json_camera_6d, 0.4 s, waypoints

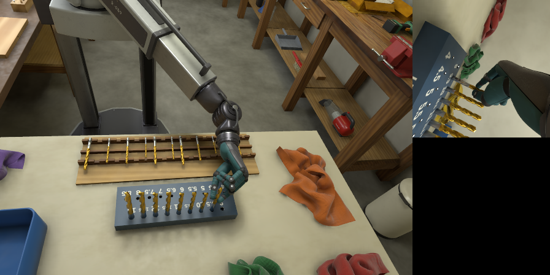R 28 148 625, -60 72 -34, 80 52 -29, 0, tips 21 38 123, 21 58 122, 6 29 74, -9 26 81, -17 28 71. Base. Camera 1468, 15 -64 -75
{"arm": {"position": [0.028, 0.148, 0.625], "rotation": [0.029, 0.449, 0.893, 0.800, 0.525, -0.290], "gripper": 0.000, "thumb": [0.021, 0.038, 0.123], "index": [0.021, 0.058, 0.122], "middle": [0.006, 0.029, 0.074], "ring": [-0.009, 0.026, 0.081], "little": [-0.017, 0.028, 0.071]}, "base": [0.000, 0.000, 0.000]}

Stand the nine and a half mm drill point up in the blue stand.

{"arm": {"position": [0.028, 0.149, 0.628], "rotation": [0.029, 0.449, 0.893, 0.800, 0.525, -0.290], "gripper": 0.000, "thumb": [0.021, 0.049, 0.119], "index": [0.021, 0.049, 0.120], "middle": [0.006, 0.029, 0.074], "ring": [-0.009, 0.026, 0.080], "little": [-0.016, 0.028, 0.071]}, "base": [0.000, 0.000, 0.000]}
